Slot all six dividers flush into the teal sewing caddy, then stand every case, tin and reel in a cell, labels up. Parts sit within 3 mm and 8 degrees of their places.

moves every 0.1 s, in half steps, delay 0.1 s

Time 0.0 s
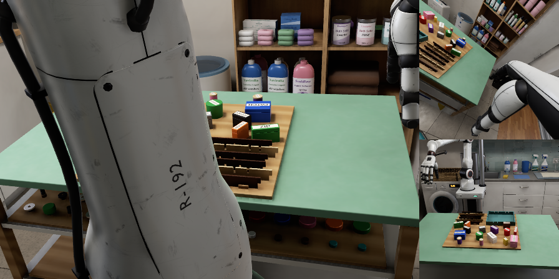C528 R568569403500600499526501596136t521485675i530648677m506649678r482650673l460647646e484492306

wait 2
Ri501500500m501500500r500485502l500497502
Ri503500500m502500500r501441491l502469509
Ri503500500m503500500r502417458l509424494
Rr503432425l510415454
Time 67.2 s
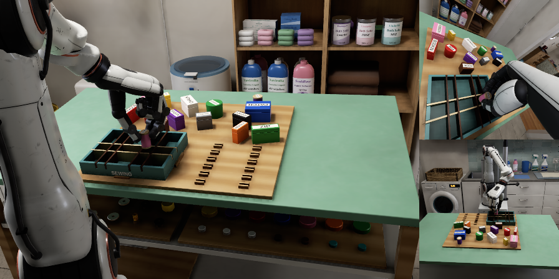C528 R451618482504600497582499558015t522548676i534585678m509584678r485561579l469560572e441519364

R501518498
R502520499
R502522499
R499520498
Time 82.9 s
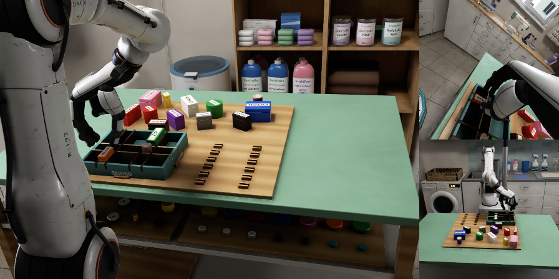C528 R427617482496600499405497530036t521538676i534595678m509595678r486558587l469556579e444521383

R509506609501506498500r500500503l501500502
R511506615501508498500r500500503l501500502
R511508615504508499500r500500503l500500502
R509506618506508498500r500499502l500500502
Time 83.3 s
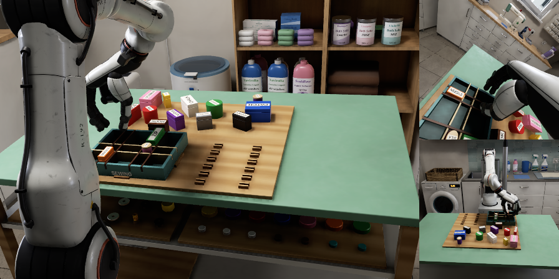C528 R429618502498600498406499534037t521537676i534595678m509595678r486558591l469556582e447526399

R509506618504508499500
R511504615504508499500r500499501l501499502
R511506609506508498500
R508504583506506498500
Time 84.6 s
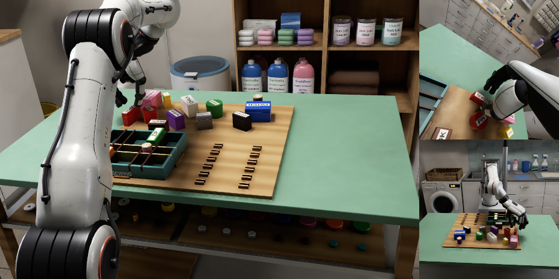C528 R432621542500600501409500542037t521537676i534595678m509595678r486557594l470555585e450547430

hold
hold
R501516498t500504500i500494500m500495500
R501532498499500498500
R502532499i500494500m500495500
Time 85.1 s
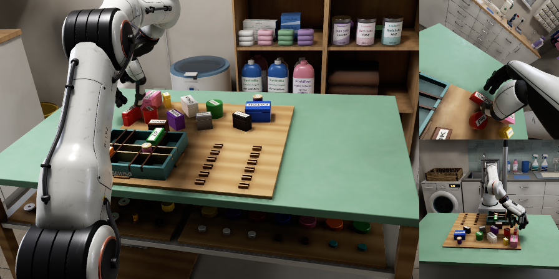C528 R432624542500600501409500542032t521539676i534592678m509593678r486557594l470555585e450547431

R499520498t500503501i500494500m500495500
R501510498t500503501i500494500m500495500
Rt500504500i500494500m500495500
Rt500506500i500494500m500495500
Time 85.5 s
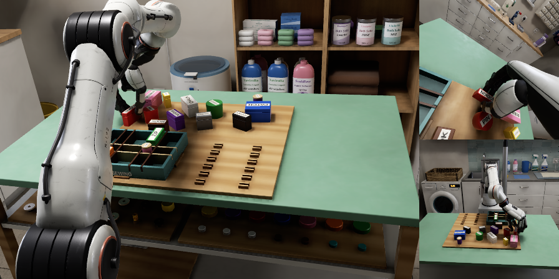C528 R432628542501600500409501542022t522543677i534585678m509587678r486557594l470555585e450548431

Rt500506500i500494500m500495500
R499496498t500501500i500499500m500495500
R499492498t500505498i499496498m500498498r500500499
R501478498t501512496i499494497m500497497r500501496l500501497
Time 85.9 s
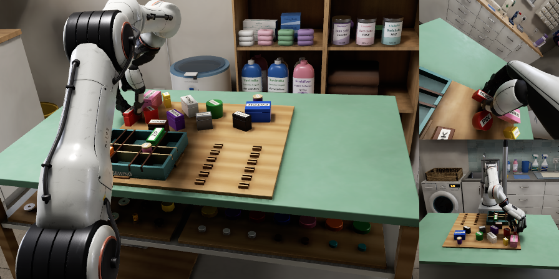C528 R432628542501600500409501542016t521544678i534581679m509582679r486557594l470555585e450548431

R502458493t501518495i499492497m500495497r500500496l501501496
R501440475500498500500m500493497r500500496
R503436449500494500500r500500496l501501496
R505452412501490502500i498492497r500500496
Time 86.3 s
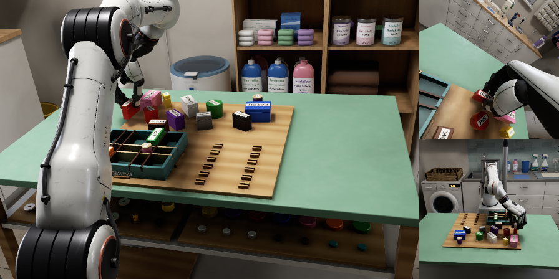C528 R432620540501600500409500541014t521547677i534581678m509583678r486557590l470556581e450545428

R505478382499486502500t502515495r500501496l501501497
R506498368498482501500r500501496l500501497
R504508370498482501500
R503512398496486501500r500501496l500501497
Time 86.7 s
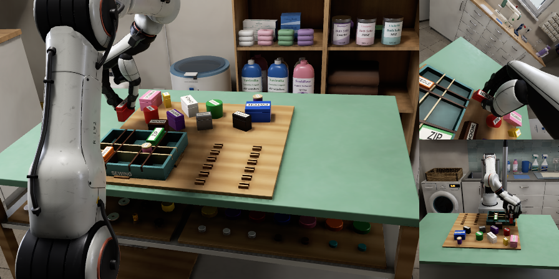C528 R433614514500600502405499530014t521547676i534581678m509583678r486558584l470558576e448528404

R505510434496492501500
R502506468r499501497l500501497
R501500487496498499500
Rr499502499
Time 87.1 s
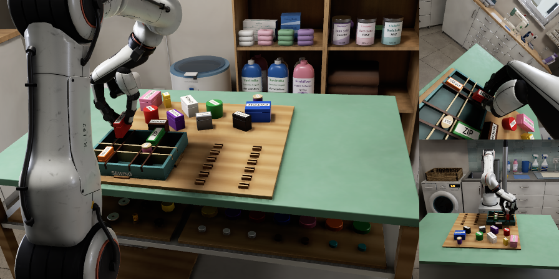C528 R434616502499600502403498526014t521547676i534581678m509583678r486559581l469559573e448525399

hold
R499500498498500501500
hold
R501502498501502502500
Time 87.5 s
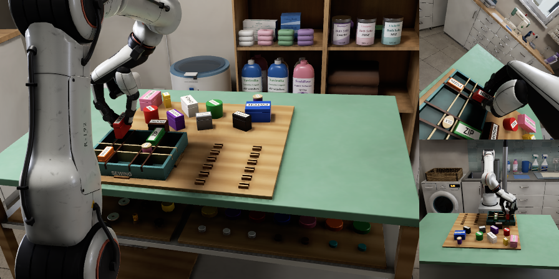C528 R434616501499600500403499525014t521547676i534581678m509583678r485560580l469559572e448526400

R501508498499508502500
R501514498499510502500
R499516498t503516496r500501499
R499516498
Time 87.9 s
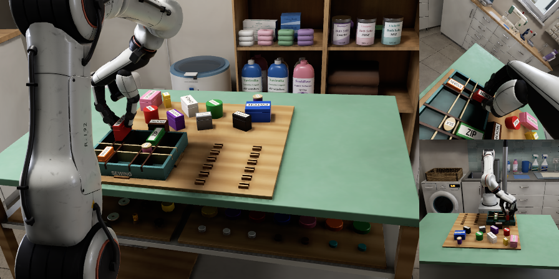C528 R434619501498600500405498530014t521547676i534581678m509583678r485560580l469559572e448526399

R499520498
R501522498
R501522498502500499500
R501516498
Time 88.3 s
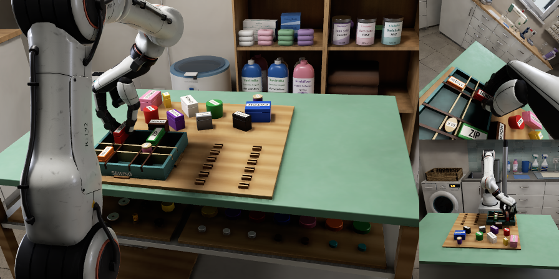C528 R434624501498600500405498530014t522547677i534581678m509583678r486561579l469559572e448526401

hold
R501502498
hold
hold
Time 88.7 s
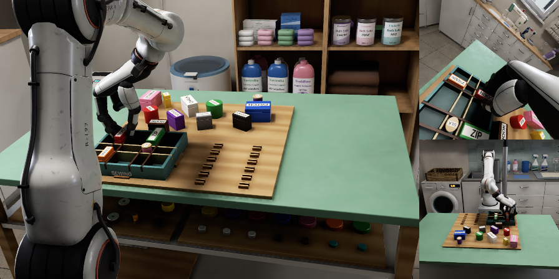C528 R434625501498600501405498530013t522547677i534581678m509582677r486561579l469559572e448526401

R501500498t501508498i499496499m500497499
Rt499500500i500499500m500499500
Rt500499500i500501500m500501500
R499498498t500499500i500502500m500502500
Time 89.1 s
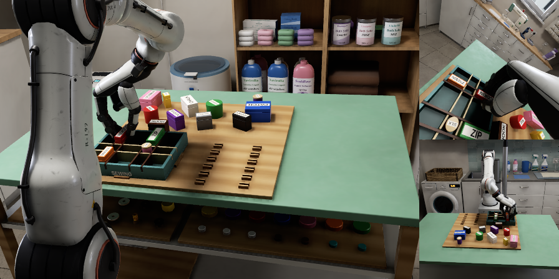C528 R434625501498600501405498530016t522545677i534582678m509582677r486561579l469559572e448526401

R499492498t500499500i500503500m500503500
R501484498t500498500i500503500m500503500
R502468499t500493499i500510499m500509500r500498505l501498505
R507460502t500488500i500515500m500514501l500498505
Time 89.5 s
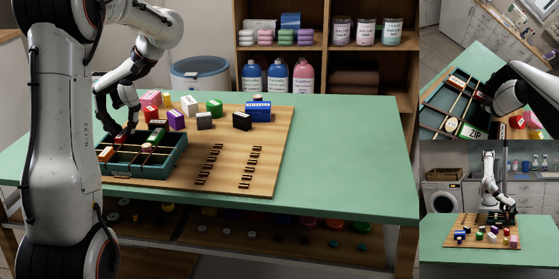C528 R434623501498600500405498530021t522543677i534585678m509586677r486561580l469559572e448526400

R527472515500496500500t500485500i500518500m500517501r500496506l501498508
R550492532499494498500t500484500i500517500m500517500r500498507l501499506
R574504550499492498500t500490500m500512500r500499506l500500504
R586506557499490498500r500501505l500500502
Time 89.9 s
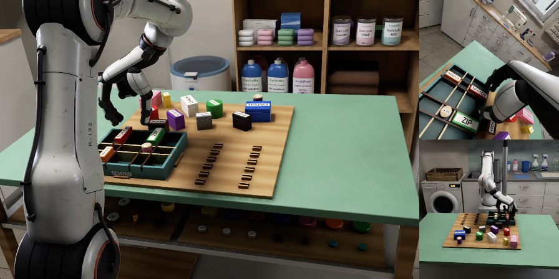C528 R441618507499600500404499527061t522525677i534607678m509607678r486557589l469556581e450528403

R571506547499492498500r500500503l501500502
R546504531r500500503
R522500513501498498500l501499502
hold
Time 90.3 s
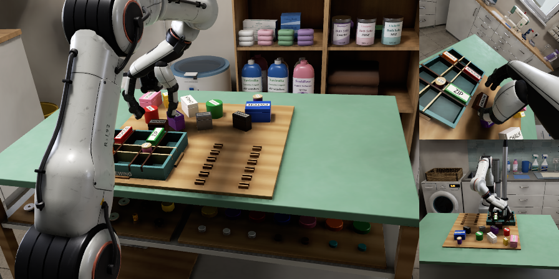C528 R455620516499600500403499522067t522522677i534610678m509611678r486557593l470556583e457536417

hold
hold
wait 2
R499498498
hold
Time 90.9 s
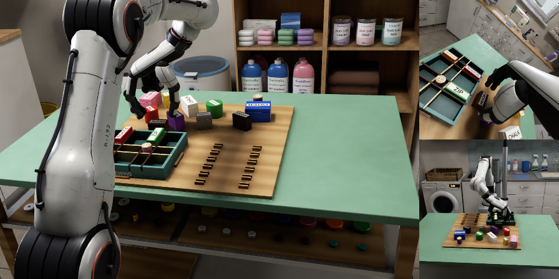C528 R455620516500600500402500522067t522522677i534610678m509611678r486557594l470555584e457537417

R499498498
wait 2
R499520498t500506500i499495500m500495500
R499540498
R499540498501500502500t500505500i500495500m500495500
R501524498t500505499i500496500m500495500
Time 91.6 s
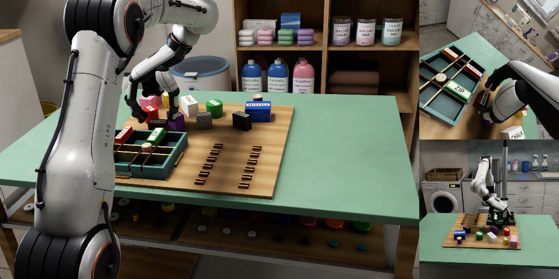C528 R455624516500600500402500522059t522527677i533606678m509607678r486557594l470555584e457537418

R501510498i500496500m500495500
Rt499504500i500496500m500495500
R499500498t499503500i500496500m500495500
Rt500503500i500496500m500495500
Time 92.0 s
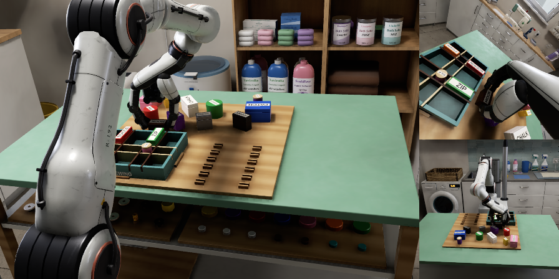C528 R455628517499600501402499522047t521532676i534601678m509600678r486557594l470555585e458538418

R501498498t500499500i500501500m499500500
R501494498t500505499i500499500m500498499r500500499l500500499
R501480498t501512498i499496499m500496498r500500496l501500496
R499462496t501516497i499493499m500493498
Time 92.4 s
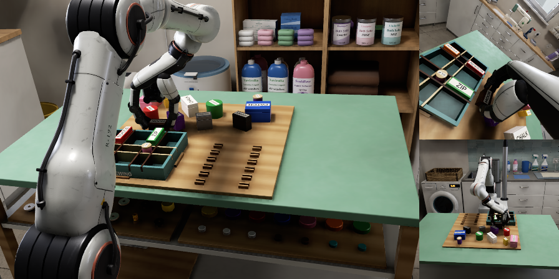C528 R455627516499600501402499522046t521532676i534600678m509599678r486557593l470555584e458538418

R496442493500506500500r500500496l501501496
R490432486500516500500i499492499m499492498r500500496l501501496
R476436471500532500500r500500496
R462452459500548500500m500492498r500501496l500501497
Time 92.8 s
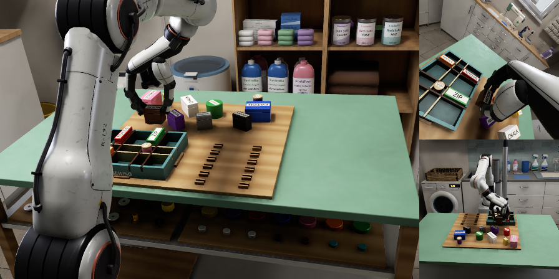C528 R452613514499600500406499535044t521534676i533599678m509598678r486557587l470557578e454531409

R453472450500560500500i500493498r500501496l500501497
R452490447500564500500
R452500445502564499500r500501496l500501497
R452502447502560499500
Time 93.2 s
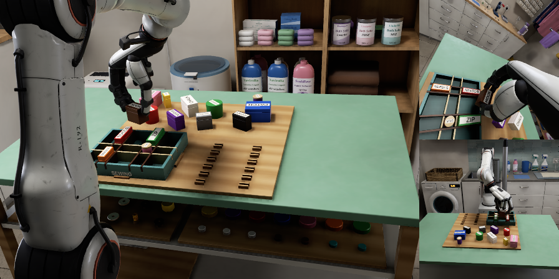C528 R442610503500600500433500574044t521534676i534599678m509598678r486558583l470558574e445521384

R458502453502552499500
R464502460499546498500r499502499l500501499
R467502463499544498500
R470500467500538500500
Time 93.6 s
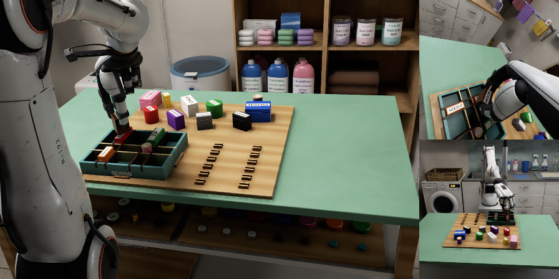C528 R434611495501600500461501592044t521534676i534599678m509598678r486559580l469559573e441519369

R471500470500534500500r500502499
R474500472500534500500
R474502472500534500500
R474500472500534500500
